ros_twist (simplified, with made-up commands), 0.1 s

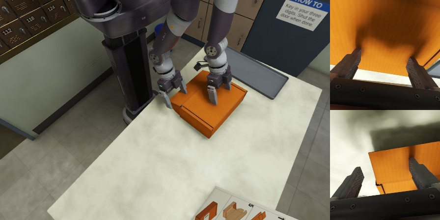R 322 -103 875, 41 2 -91, -3 100 1, 94. L 459 28 901, 38 1 -92, -2 100 0, 94. Base. Camera 591 -453 1519, -36 36 -86, 73 69 -1

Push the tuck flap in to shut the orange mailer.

right_twist: {linear: {x: -0.004, y: 0.000, z: 0.002}, angular: {x: 0.00, y: 0.00, z: 0.00}}
right_gripper: {position: 0.094}
left_twist: {linear: {x: -0.003, y: 0.004, z: -0.048}, angular: {x: 0.00, y: 0.00, z: 0.00}}
left_gripper: {position: 0.094}
cmd_vel: {linear: {x: 0.000, y: 0.000}, angular: {z: 0.00}}
